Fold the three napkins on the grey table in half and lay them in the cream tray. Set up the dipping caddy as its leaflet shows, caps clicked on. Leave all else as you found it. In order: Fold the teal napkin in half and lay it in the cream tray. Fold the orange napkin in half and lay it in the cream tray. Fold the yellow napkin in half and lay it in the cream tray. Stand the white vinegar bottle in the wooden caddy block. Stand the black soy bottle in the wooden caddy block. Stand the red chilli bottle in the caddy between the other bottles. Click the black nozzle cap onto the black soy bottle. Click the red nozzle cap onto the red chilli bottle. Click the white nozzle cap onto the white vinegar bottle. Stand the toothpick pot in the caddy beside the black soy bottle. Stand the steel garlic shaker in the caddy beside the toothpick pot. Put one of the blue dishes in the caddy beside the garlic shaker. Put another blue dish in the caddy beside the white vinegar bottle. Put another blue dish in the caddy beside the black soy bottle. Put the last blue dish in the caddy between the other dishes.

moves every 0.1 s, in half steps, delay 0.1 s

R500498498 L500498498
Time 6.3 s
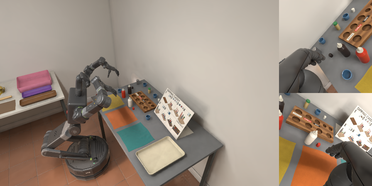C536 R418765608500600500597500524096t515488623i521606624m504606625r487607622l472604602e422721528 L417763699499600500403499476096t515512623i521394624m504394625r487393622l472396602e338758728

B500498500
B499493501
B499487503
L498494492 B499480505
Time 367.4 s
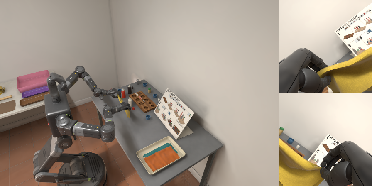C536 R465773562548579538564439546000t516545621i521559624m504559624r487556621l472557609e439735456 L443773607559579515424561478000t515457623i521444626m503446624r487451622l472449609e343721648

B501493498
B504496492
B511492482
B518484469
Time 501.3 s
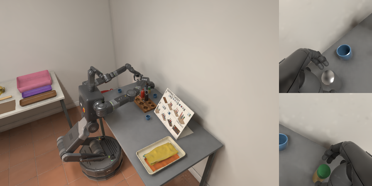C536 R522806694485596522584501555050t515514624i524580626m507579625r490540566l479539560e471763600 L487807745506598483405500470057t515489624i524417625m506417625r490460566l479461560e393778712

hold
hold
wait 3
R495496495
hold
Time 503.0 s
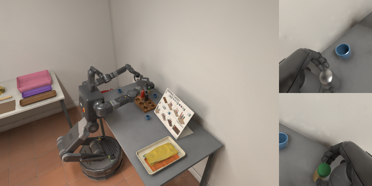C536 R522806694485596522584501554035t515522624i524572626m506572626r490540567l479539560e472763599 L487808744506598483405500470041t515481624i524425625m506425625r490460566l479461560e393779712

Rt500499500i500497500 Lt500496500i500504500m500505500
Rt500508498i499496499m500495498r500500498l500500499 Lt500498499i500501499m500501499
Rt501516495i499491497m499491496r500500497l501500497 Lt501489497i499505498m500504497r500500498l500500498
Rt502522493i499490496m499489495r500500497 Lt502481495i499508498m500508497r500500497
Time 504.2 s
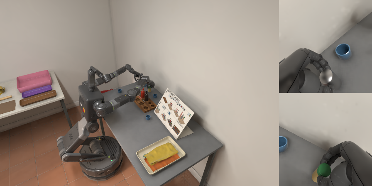C536 R522800693485596522584500555024t515527624i524565625m506566625r490540559l479540554e473760597 L487808745506598483405500470028t515476624i524433625m506433625r491460559l479460554e393779712

R533472409e556492408
R535488398r499501499e552504402
R534494394e544508400 Lr500499499l500499499
R532498395l500501499e536510402
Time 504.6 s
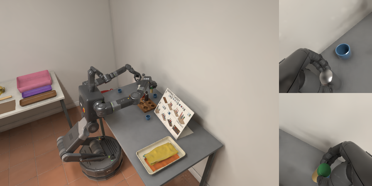C536 R528794677485596523584500554024t515527624i524565625m506566625r490541557l479540552e484758579 L487808744506598483405500470028t515476624i524433625m506433625r490459557l479459552e393779712

R527496398r500501499
R516498406 Lt502479494r500498499
R504498417
R481500424
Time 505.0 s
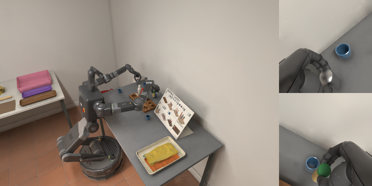C536 R534794657485596523584500554024t515527624i524565625m506566625r490542556l478541551e490760560 L487808744506598483405500470028t515476624i524433625m506433625r490458556l478458551e393779712

R463502426
R448504432
R446508440e499504431
R454512457e497502449
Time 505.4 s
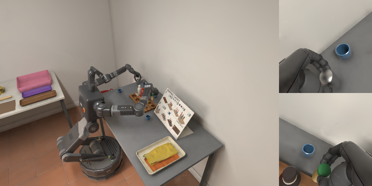C536 R526795642486596523584500554024t515527624i524565625m506566625r490542556l478541551e491762540 L487808744506598483405500470028t515476624i524433625m506433625r490457556l478458551e393779712

R465514473 L498496498
R478514484
R486510491
hold
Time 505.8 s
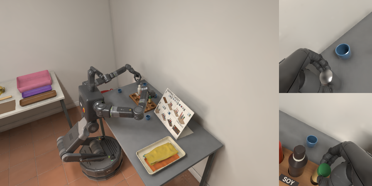C536 R521797637485596523584500554024t515527624i524565625m506566625r490542556l478541551e490762536 L487808744506598483405500470028t515476624i524433625m506433625r490457556l478458551e393779712

hold
hold
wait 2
R500498500
R500498502 L498496498
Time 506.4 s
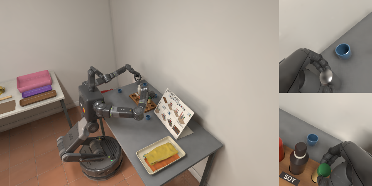C536 R520798637485596523584500554024t515527624i524565625m506566625r490542556l478541551e490763535 L487808744506598483405500470028t515476624i524433625m506433625r490457556l478458551e393779712

hold
R498498500
hold
L498496498
hold
R498498498500500498500
R498500498498500498500
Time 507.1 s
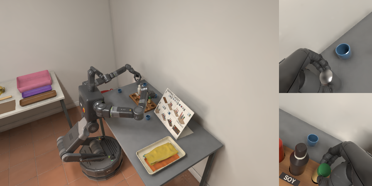C536 R520798638485596522584500554024t515527624i524565625m506566625r490542556l478541551e490763536 L486808745506598483405500470028t515476624i524433625m506433625r490457556l478458551e393779712

R498502498498500498500
R500504498498500498500
R500506498498500498500
R500506498
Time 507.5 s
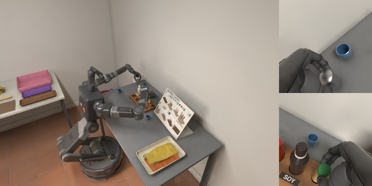C536 R520799638486597521584500554024t515527624i524565625m506566625r490542556l478541551e490763536 L486808745506598483405500470028t515476624i524433625m506433625r490457556l478458551e393779712

R498506498
R498508498
R498508498
R500510498
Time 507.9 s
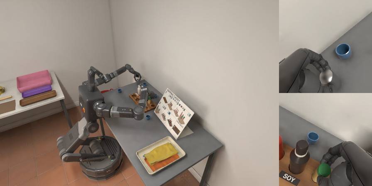C536 R520801638486597520584501555024t515527624i524565625m506566625r490542556l478541551e490764536 L486808745506598483405500470028t515476624i524433625m506433625r490457556l478458551e393779712

R500510498
R500510498
R498506498
R498502498
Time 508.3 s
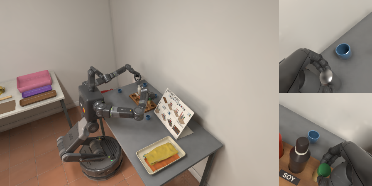C536 R520803638486597520584501555024t515527624i524565625m506566625r490542556l478541551e490765536 L486808745506598483405500470028t515476624i524433625m506433625r490457556l478458551e393779712

R498500498
hold
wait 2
Rt500511497i499495499m500494498 L498494498
Rt499500500i500499500m500499500 L498490498
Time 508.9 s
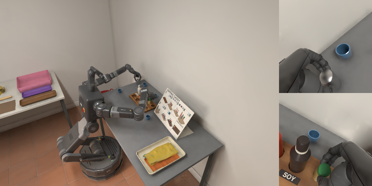C536 R520804638486597520584501554024t515526624i524565625m506566625r490542556l478541551e490765536 L486808745506598483405500470028t515476624i524433625m506433625r490457556l478458551e393779712

R500490498t500499500i500501500m500501500 L497484497
R500482498 L497478497
R499468496i500501500m500501500 L497470495
R496460491500500498500 L497460495
